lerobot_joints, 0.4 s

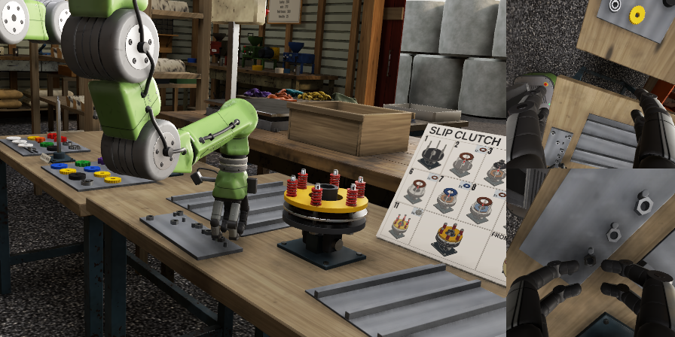R joints -6 2 10 87 137 123 122, 464 -159 839, -1 0 -100, 93 36 -1, 27, tips 18 -22 131, 18 22 130, -18 22 131, -18 -21 130. L joints 15 38 40 23 137 125 -60, 645 348 1035, 0 0 -100, 100 -3 0, 126, tips 19 74 147, 18 -74 147, -18 -74 146, -18 74 147. Torso joints 818. Base. Camera -482 -799 1250, 83 52 -22, 54 -84 6
{"right_j1.pos": -5.6, "right_j2.pos": 2.3, "right_j3.pos": 10.1, "right_j4.pos": 86.7, "right_j5.pos": 137.2, "right_j6.pos": 123.2, "right_j7.pos": 122.0, "right_grip.pos": 22, "right_thumb_x.pos": 18.5, "right_thumb_y.pos": -21.7, "right_thumb_z.pos": 130.5, "right_index_x.pos": 18.4, "right_index_y.pos": 21.6, "right_index_z.pos": 130.5, "right_middle_x.pos": -18.4, "right_middle_y.pos": 21.6, "right_middle_z.pos": 130.7, "right_ring_x.pos": -18.4, "right_ring_y.pos": -21.2, "right_ring_z.pos": 130.2, "left_j1.pos": 15.0, "left_j2.pos": 37.9, "left_j3.pos": 39.7, "left_j4.pos": 22.5, "left_j5.pos": 136.5, "left_j6.pos": 124.6, "left_j7.pos": -60.2, "left_grip.pos": 100, "left_thumb_x.pos": 18.5, "left_thumb_y.pos": 73.6, "left_thumb_z.pos": 146.8, "left_index_x.pos": 18.4, "left_index_y.pos": -74.1, "left_index_z.pos": 146.8, "left_middle_x.pos": -18.4, "left_middle_y.pos": -74.4, "left_middle_z.pos": 146.4, "left_ring_x.pos": -18.4, "left_ring_y.pos": 74.1, "left_ring_z.pos": 146.7, "t1.pos": 817.6, "forward.pos": 0.0, "left.pos": 0.0, "turn_left.pos": 0.0}

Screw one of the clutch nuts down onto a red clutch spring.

{"right_j1.pos": -5.8, "right_j2.pos": 3.0, "right_j3.pos": 8.4, "right_j4.pos": 85.0, "right_j5.pos": 139.5, "right_j6.pos": 119.1, "right_j7.pos": 124.7, "right_grip.pos": 22, "right_thumb_x.pos": 18.5, "right_thumb_y.pos": -21.8, "right_thumb_z.pos": 130.5, "right_index_x.pos": 18.4, "right_index_y.pos": 21.9, "right_index_z.pos": 130.3, "right_middle_x.pos": -18.4, "right_middle_y.pos": 21.6, "right_middle_z.pos": 130.9, "right_ring_x.pos": -18.4, "right_ring_y.pos": -21.5, "right_ring_z.pos": 130.4, "left_j1.pos": 15.0, "left_j2.pos": 38.0, "left_j3.pos": 39.6, "left_j4.pos": 22.5, "left_j5.pos": 136.5, "left_j6.pos": 124.5, "left_j7.pos": -60.2, "left_grip.pos": 100, "left_thumb_x.pos": 18.3, "left_thumb_y.pos": 72.8, "left_thumb_z.pos": 147.6, "left_index_x.pos": 18.4, "left_index_y.pos": -73.4, "left_index_z.pos": 147.0, "left_middle_x.pos": -18.4, "left_middle_y.pos": -74.5, "left_middle_z.pos": 146.3, "left_ring_x.pos": -18.4, "left_ring_y.pos": 74.6, "left_ring_z.pos": 146.2, "t1.pos": 817.6, "forward.pos": -0.2, "left.pos": -0.1, "turn_left.pos": 0.0}
